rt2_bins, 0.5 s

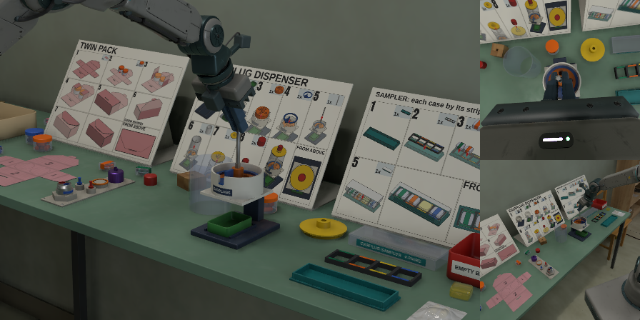R 690 -5 228, 49 23 -84, 42 -91 0, 7. Camera -6 -1369 623, 44 85 -29, 89 -45 3

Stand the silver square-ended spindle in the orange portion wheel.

0 127 128 122 128 128 128 255
